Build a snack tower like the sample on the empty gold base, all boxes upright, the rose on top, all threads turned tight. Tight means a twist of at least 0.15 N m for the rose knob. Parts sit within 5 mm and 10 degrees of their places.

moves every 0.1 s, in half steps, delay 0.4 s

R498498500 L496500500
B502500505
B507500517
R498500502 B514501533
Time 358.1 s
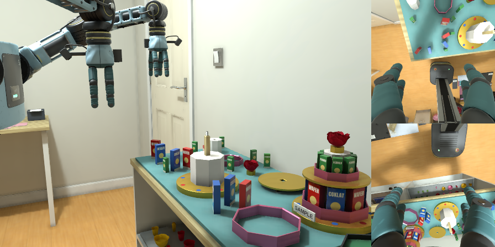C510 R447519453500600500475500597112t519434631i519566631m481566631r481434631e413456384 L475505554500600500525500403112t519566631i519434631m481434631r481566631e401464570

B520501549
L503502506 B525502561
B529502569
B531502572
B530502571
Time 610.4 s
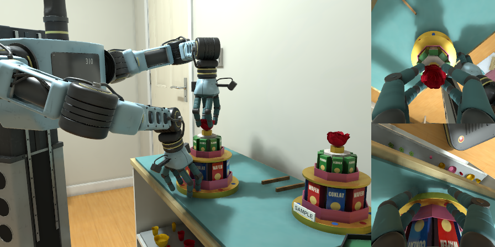C510 R497588479520596521428500570054t519465631i519535631m481535631r481465631e453518400 L516542497500600501452501413029t519523631i519478631m481478631r481524631e495486570

L496498500500662500500
L498498500500662500500
L498498500500660500500e502506498
L498498500500642500500t500498500i500504499m500503499r500496500
L498498500502606500500t500501500i500499500m500500501r500501500
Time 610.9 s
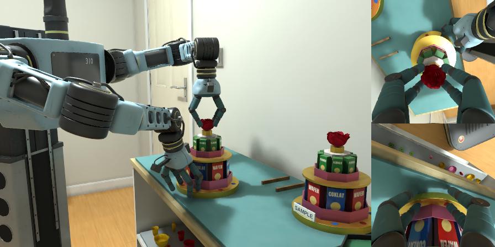C510 R497588479521596521428500570054t519465631i519535631m481535631r481465631e453518400 L516542497501600501400501506029t519523631i519477631m481478631r481523631e495487570

L498498500502566500500t500502500i500498500m500498500r500502500
L498498500500534500500t500504500i500496500m500496500r500504500
L498498498500514500500t500507500i500493500m500492499r500507500
Li500493500r500505500
Li500496500
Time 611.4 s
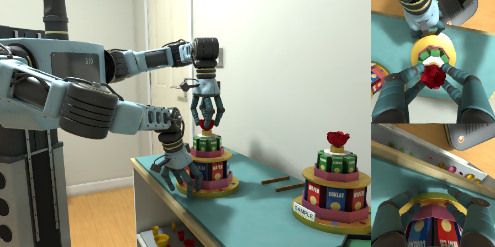C510 R497588479521596521428500570054t519465631i519535631m481535631r481465631e453518400 L515542497501600500458501591031t519523631i519476631m481476631r481524631e495488571

Rr500498500 Lm500498500r500502500
L498500500500492500500
L498500500500450500500
L498498500500402500500e500492498
L498498498500364500500
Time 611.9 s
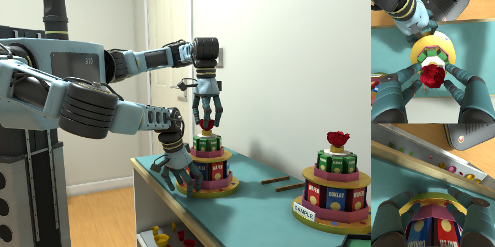C510 R497588479521596521428500570054t519465631i519535631m481535631r481465631e453518400 L515542497501600500467501594045t519530631i519469631m481469631r481530631e495488570

L498498498500346500500
L496500499500340500500
L496500499500338500500e500492498
L498500498500340500500
L498498498500340500500
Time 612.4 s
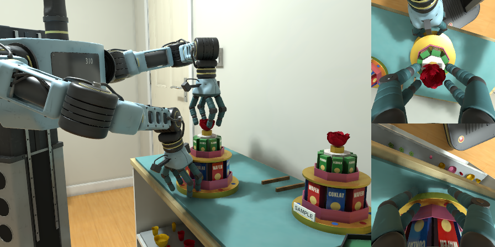C510 R497588479520596521428500570054t519465631i519535631m481535631r481465631e453518400 L516541497501600500432501573046t519531631i519469631m481469631r481531631e495488570

L498498498500340500500e500490496
L498498498500338500500
L498498498502338500500
L498498500502338500500
L498498500502340500500e498490500
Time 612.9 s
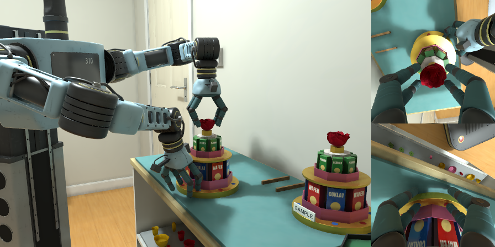C510 R497588479520596521428500570054t519465631i519535631m481535631r481465631e453518400 L515542497500600501404500472046t519531631i519469631m481469631r481531631e495487570

L498500500500340498500
L498500498500340498500
L498500498500338500500
L498498498500338500500e498490498
L498498498500338500500
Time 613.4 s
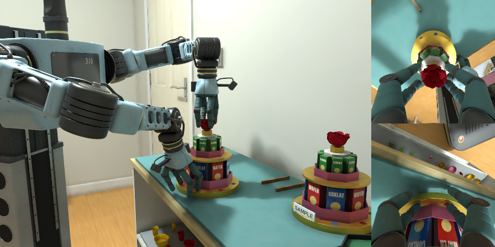C510 R497588479520596521428500570054t519465631i519535631m481535631r481465631e453518400 L515542497499600500495500400046t519531631i519469631m481469631r481531631e494485570

L498498498502338500500
L496498499502340500500
L498500498500340500500e498488498
L498500498500340500500
L498498498500338500500
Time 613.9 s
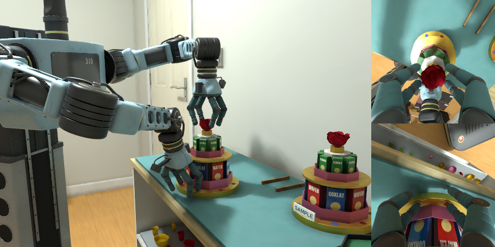C510 R497588479520596521428500570054t519465631i519535631m481535631r481465631e453518400 L516542497499600499588500452046t519531631i519469631m481469631r481531631e494483570

L498498500500338500500
L498498500500338500500e498486496
L498498500500344500500
L498500498500376500500
L498498498500412500500t500494500i500506500m500506500r500494500
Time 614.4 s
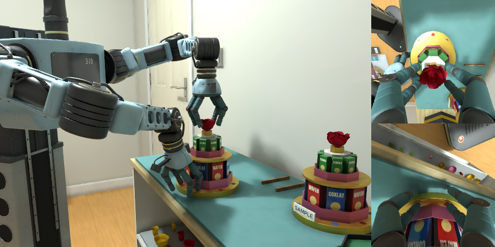C510 R497588479520596521428500570054t519465631i519535631m481535631r481465631e453518400 L515542497500600499582500557046t519531631i519469631m481469631r481531631e493481570

L498500498500452500500t500489500i500512500m500512500r500489500
Lt500498500i500502500m500502500r500498500
Lt500496499i500507498m500507498r500493498
L498498498500506500500t500496499i500508498m500508498r500492498
L498498498500550500500t500494499i500509498r500491498
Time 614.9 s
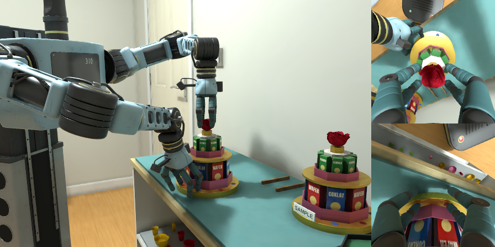C510 R497588479520596521428500570054t519465631i519535631m481535631r481465631e453518400 L516542497501600500506500600040t519527631i519471631m481471631r481529631e493479570

L498498500500598500500t500497500i500505499m500505500r500496500
Rr500499501 L496498500500636500500e502510502
L496498500500654500500i500506499m500505499r500495499
L498498498500660500500t500497499i500507498m500506498r500494498
L498498500500662500500t500496499i500508498m500507498r500493498e503506496
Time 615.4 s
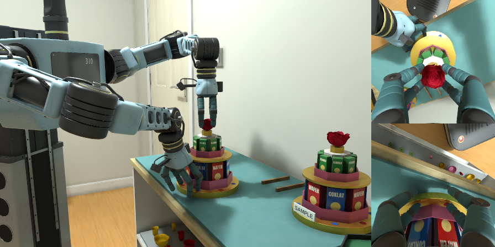C510 R497588479520596521428500570054t519465631i519535631m481535631r481465631e453518400 L516542497501600500507500600030t519523630i519477631m481477630r481523630e493480570

L498498500500662500500
L496498500500660500500
Rr500498500 L496498500500660500500
L498498500500660500500i500507498e504508498
L498498500500662500500
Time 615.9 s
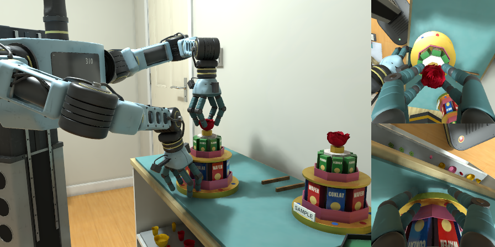C510 R497588479521596521428500570054t519465631i519535631m481535631r481465631e453518400 L516542497500600499588501547029t519523631i519477631m481477631r481523631e493482570

L498498500500662500500
L498498500500662500500e504506498
L498498500500662500500
L496498500500660500500
L498498500500660500500
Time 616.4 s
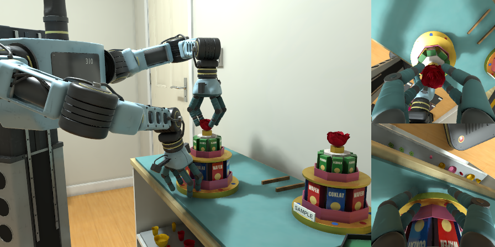C510 R497588479521596521428500570054t519465631i519535631m481535631r481465631e453518400 L516542497499600500581501442029t519523631i519477631m481477631r481523631e494483570

L498498500500660500500e502508500
L498498500500662500500
L498498500500662500500
Rr500497500 L498498500500662500500e500504502
L498498500500662500500
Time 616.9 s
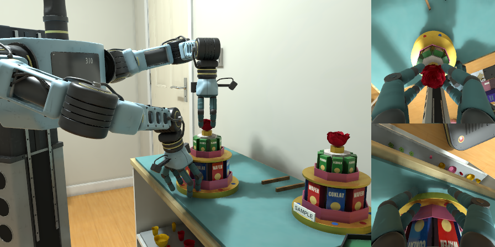C510 R497588479520596521428500570054t519465631i519535631m481535631r481465631e453518400 L515542497499600501472501404029t519523631i519477631m481477631r481523631e495486570

L498498500500662500500
L498498500500662500500
Rr500498501 L498498500500660500500e500502500
L496498500500660500500
L496498500500654500500t500497499i500505499m500504499r500495499
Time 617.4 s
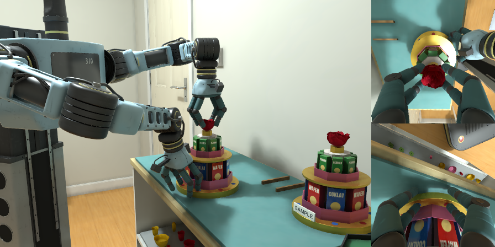C510 R497588479520596521428500570054t519465631i519535631m481535631r481465631e453518400 L516542497500600501404500472029t519523631i519477631m481477631r481523631e495487570

L498498500500626500500t500499500i500502500m500502500r500498500
L498498500500588500500t500501500i500499500m500499500r500501500
L498498498500548500500t500504500i500497500m500497500r500504500
L498498498500522500500t500506500i500496500m500495500r500506500
Lt500507500i500494500m500493500r500507500
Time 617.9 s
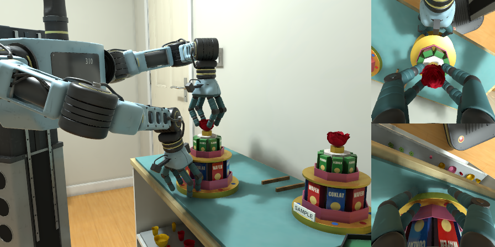C510 R497588479520596521428500570054t519465631i519535631m481535631r481465631e453518400 L515542497501600500432501574029t519522631i519477631m481477631r481523631e495488571

Lm500495500
hold
hold
L498500498500450500500
L498500498500400500500e501492494
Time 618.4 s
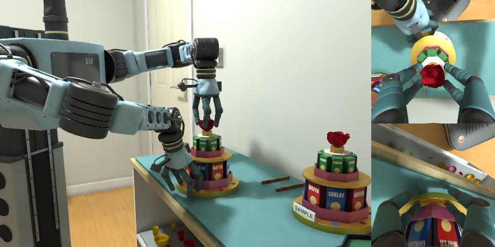C510 R497588479521596521428500570054t519465631i519535631m481535631r481465631e453518400 L515542497501600499466501594042t519529631i519471631m481471631r481529631e495489571

Rr500498500 L498500498500360500500
L498498498500346500500
L498498500500340500500
L498498500500340500500e500488496
L498498500500338500500
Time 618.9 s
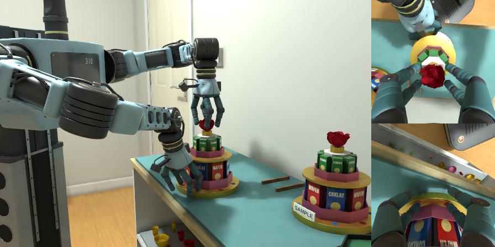C510 R497588479521596521428500570054t519465631i519535631m481535631r481465631e453518400 L515542497501600500448501585045t519531631i519469631m481469631r481531631e495489570

L498498498502340500500
L498498498500338500500
L498500498500340500500
L498500498500338500500e500490496
L496500499500340500500
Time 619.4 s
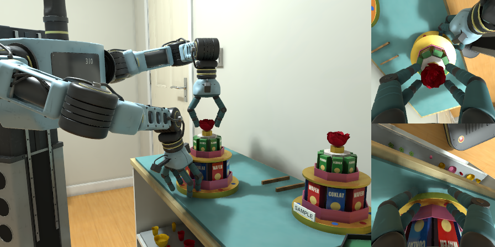C510 R497588479520596521428500570054t519465631i519535631m481535631r481465631e453518400 L516542497500600500402500482046t519531631i519469631m481469631r481531631e495486570

L496498499502338500500
L498498498502340500500
L498498500502338500500e498490498
L498498500500340498500
L498498498500338498500
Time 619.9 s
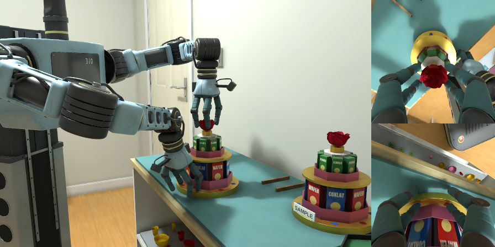C510 R497588479520596521428500570054t519465631i519535631m481535631r481465631e453518400 L515542497499600500473500404046t519531631i519469631m481469631r481531631e494485570

L498500498500340500500
L498498498500338500500e500490496
L498498498500340500500
L496498499500338500500
L496500499500340500500e498488498
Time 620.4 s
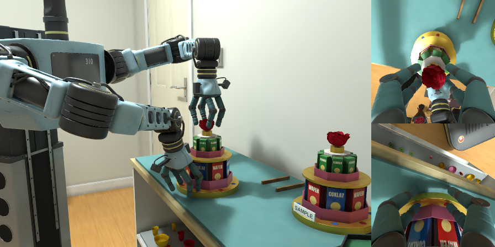C510 R497588479520596521428500570054t519465631i519535631m481535631r481465631e453518400 L515542497500600499575500433046t519531631i519469631m481469631r481531631e494484570

L498500498500338500500
L498500498500340500500
L498498498500338500500
L498498500500344500500e498488496
L498498500500374500500
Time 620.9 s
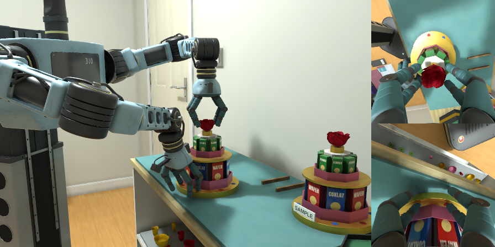C510 R497588479520596521428500570054t519465631i519535631m481535631r481465631e453518400 L515542497500600499596500527046t519531631i519469631m481469631r481531631e493482570

Rr500499501 L498498500500412500500t500494500i500506500m500506500r500494500
L498498498500452500500t500499500i500502500m500502500r500498500
Lt500496500i500508499m500507499r500493499
Lt500495500i500506500m500505500r500495500
Lt500495500
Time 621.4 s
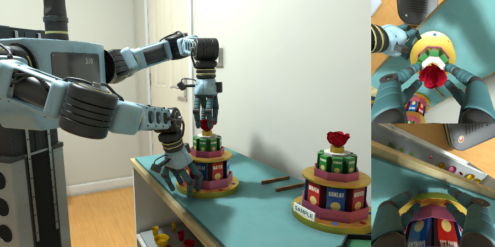C510 R497588479520596521428500570054t519465631i519535631m481535631r481465631e453518400 L515542497501600499522500598046t519531631i519469631m481469631r481531631e493480570

Lt500495500i500505500m500499500r500496500
L498500500t499500500i500501500m500501500r500499500
Lt500497499i500506498m500507499r500495499
hold
hold
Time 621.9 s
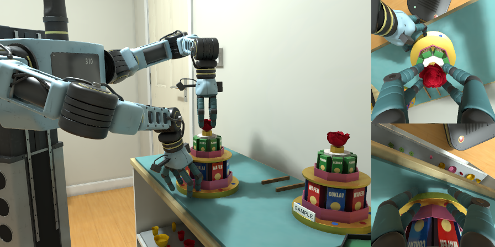C510 R497588479521596521428500570054t519465631i519535631m481535631r481465631e453518400 L515542497501600500501500600032t519524631i519476631m481475631r481524631e493479570

L498498500500520500500
Rr500498500 L498498500500542500500
L498498500500578500500
L498500500500606500500
R498502498 L498500500500626500500e502504500
L498498498500634500500t500497499i500507498m500507498r500494498
L498498498500636500500t500496499r500493498
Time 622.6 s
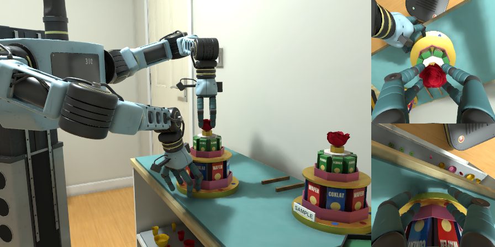C510 R497588479521596521428500570054t519465631i519535631m481535631r481465631e453518400 L515542497501600499514500599029t519523631i519477631m481476631r481523631e493480570

L498498498500636500500i500508498m500508498
L498498500500638500500
L498498500500638500500
L498498498500638500500i500507498e503504496
L498498498500638500500r500493498
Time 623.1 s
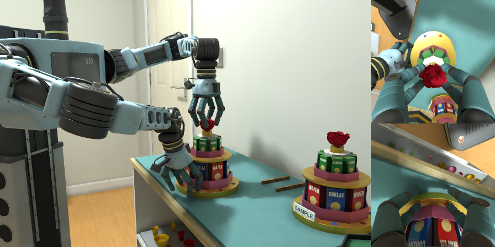C510 R497588479520596521428500570054t519465631i519535631m481535631r481465631e453518400 L515542497500600499579501562029t519523630i519478631m481476631r481523631e493481570

L498498498500638498500
L498498498500638498500
L498498498500638498500
L496498499500638500500e503502494
L496498499500638500500
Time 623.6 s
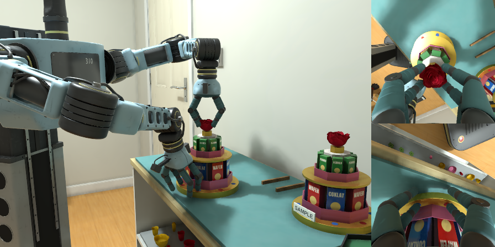C510 R497588479520596521428500570054t519465631i519535631m481535631r481465631e453518400 L515542497499600499596501471028t519523630i519478631m481477631r481523631e494483570

L496498499500632500500
L496498500500612500500
L498498500500586500500
L496498500500568500500
L496498500500558500500
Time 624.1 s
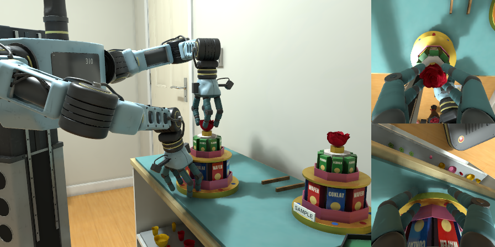C510 R497588479520596521428500570054t519465631i519535631m481535631r481465631e453518400 L516542497499600500532500405028t519523630i519478631m481477631r481523631e494484570

L496498500500554500500
L496498499500554500500e500496500
L496498499500554500500
L496498499500554500500
L496498500500552500500
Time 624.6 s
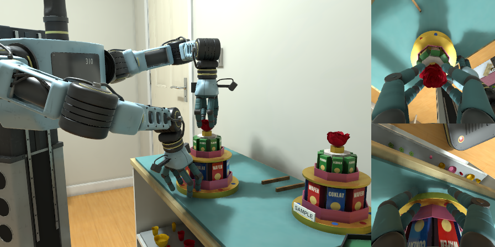C510 R497588479520596521428500570054t519465631i519535631m481535631r481465631e453518400 L516542497499600501466500406028t519523630i519478631m481477631r481523631e495486570

L496498500500552500500
L496498500500554500500
L496498500500554500500
L496498500500554500500
L496498500500554500500
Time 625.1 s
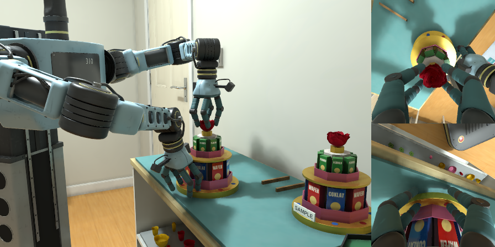C510 R497588479520596521428500570054t519465631i519535631m481535631r481465631e453518400 L516542497499600501437500423028t519523630i519478631m481477631r481523631e495486570

L496498500500554500500
L496498500500554500500
L496498500500552500500
L498498500500552500500e500496500
L498498500500554500500
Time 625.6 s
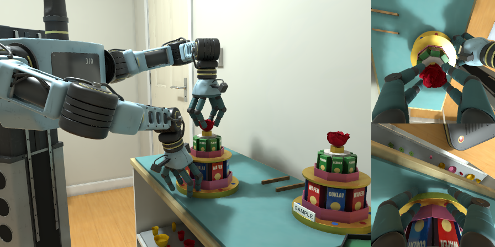C510 R497588479520596521428500570054t519465631i519535631m481535631r481465631e453518400 L516542497500600501411500455028t519523630i519478631m481477631r481523631e495487570

L496498500500554500500
L496498500500554500500
L496498500500554500500
L498498500500554500500
L498498500500554500500
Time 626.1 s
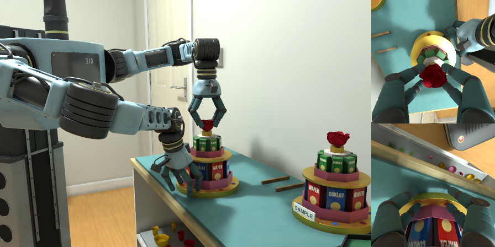C510 R497588479520596521428500570054t519465631i519535631m481535631r481465631e453518400 L516542497500600501401500486028t519523630i519478631m481477631r481523631e495487570

Rr500497500 L498498500500554500500
L496498500500554500500
L496498500500554500500
L496498500500552500500
R498498498500500500500 L498498498500492500500
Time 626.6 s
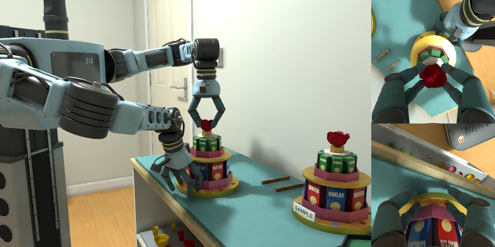C510 R497588479520596521428500570054t519465631i519535631m481535631r481465631e453518400 L516542497500600501404500527028t520522630i519478631m481477631r481523631e495488570

hold
Rr500498501 Lt499497499i501509498m501504498r501493498
hold
Li501507498m501506498r501494498
L498498498500500500500
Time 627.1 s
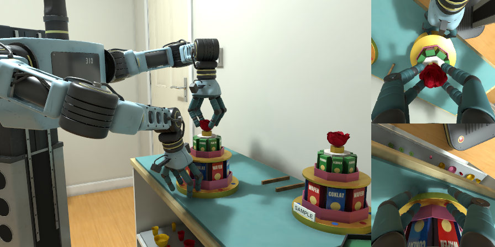C510 R497588479520596521428500570054t519465631i519535631m481535631r481465631e453518400 L516542497501600500415500552029t520522630i519477631m481479631r481523630e495488570

R498500500 L498498498500514500500
L498498498500524500500
Rr500501500 L496498499500522500500
Li501507499m501505499r501493499
hold
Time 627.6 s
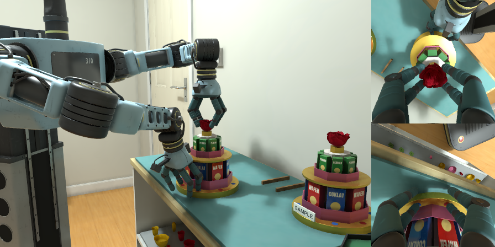C510 R497588479520596521428500570054t519465631i519535631m481535631r481464632e453518400 L516542497500600500409500542029t519523630i519478631m481478630r481522630e495489570

hold
Li501509498m501504499r501492498
L498498498500506498500
L498498498500508498500
L498498498500508500500
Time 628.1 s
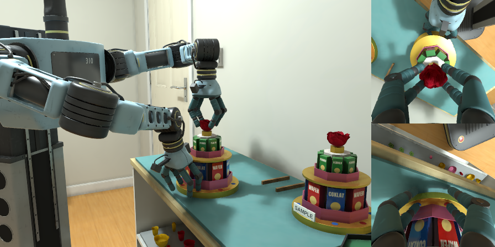C510 R497588479520596521429500570054t519465631i519535631m481535631r481464631e453518400 L516542497500600500414500551029t519522630i519477631m481478630r481523631e495489570

Rr500502499
hold
hold
hold
R498500498 L496498500500506498500i501510497m501506498r501491497
Rr500499500 L496498500500510498500i501510497m501506498r501491497
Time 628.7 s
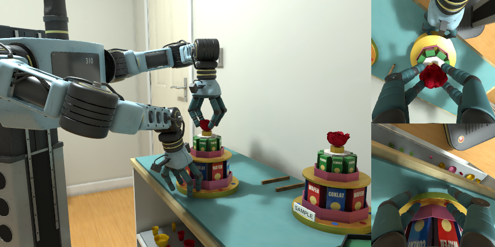C510 R497588479520596521428500570054t519465631i519535631m481535631r481465631e453518400 L516542497500600500416500554028t519522630i519477631m481479630r481523631e495489570

Lt499496499i501510497m501506498r501491497
L498498498502506500500i501510497m501506499r501491498
Rm500500501r500499501
hold
Rr500498501
Rm500499500
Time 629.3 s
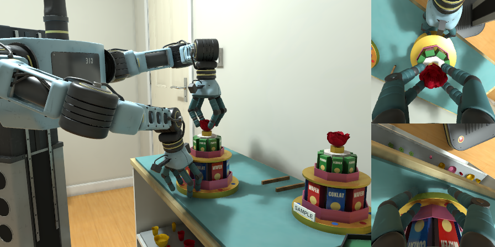C510 R497588479520596521428500570054t519465631i519535631m481535631r481466630e453518400 L516543497501600500418501557028t519522630i519477631m481479630r481522630e495489570

L498496500500504500500
L496496500500506500500
L496496500500508500500
hold
Rr500497500
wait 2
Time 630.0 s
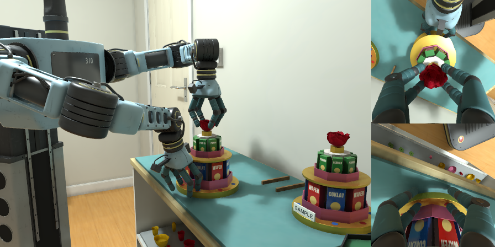C510 R497588479520596521428500570054t519465631i519535631m481535631r481466631e453518400 L516543497501600501419500559028t519522630i519478631m481479630r481522631e495489570

Rr500497500 Lt500499500i500505499m500503499r500496499
Lt500501500i500501500m500501500r500501500
Rr500497500 Lt500502500i500498500m500498500r500502500
L498498498t500504500i500496500m500496500r500504500
Lt500511500i500490499m500488500r500511500
Lt499514500i500485499m500484500r500513500
Lt499510500i500490499m500488500
Lt500505501i500495500m500494500
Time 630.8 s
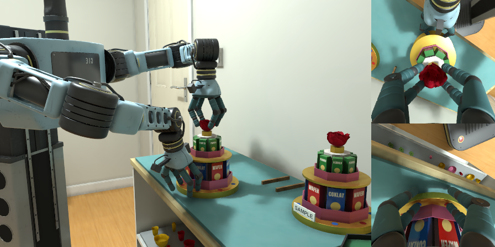C510 R497588479520596521428500570054t519465631i519535631m481535631r481465631e453518400 L516542497501600501420500560032t519523630i519475632m481477631r481524631e495489570

hold
Rr500499500
hold
R498498498r500500501 L498496498i500501500
R496492497 L498490498
R493484495 L498480498
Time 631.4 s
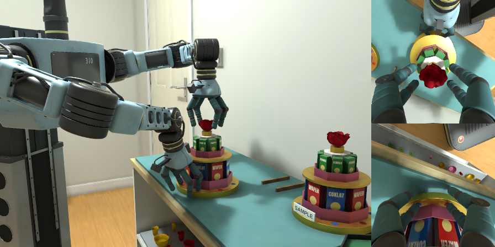C510 R497588479520596521428500570054t519465631i519535631m481535631r481464631e453518400 L516542497501600501420500560059t519537631i519462631m481463631r481537631e495489570

R491468493r500501500 L496466500
R489452489 L496450500e498478496
R480434484t500492500i500508500m500508500r500493499 L495434509t500506500i500494500m500494500r500506500
R471420475 L495420523
R457406465t500494500 L492416551
R444394454 L490422586
R440394451 L488434614
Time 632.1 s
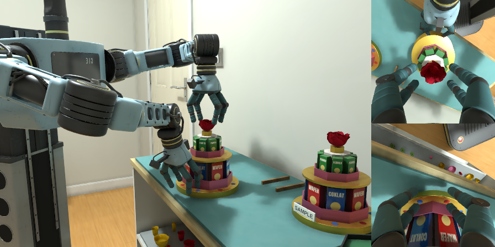C510 R496584478520596521428500570054t519465631i519535631m481535631r481464632e453516398 L516538497501600501420500560058t519537631i519463631m481463631r481537631e495487570

R440402451 L486448635
R449424458 L485458643
R457448465 L485468645
R469470474 L486482637
L486500619
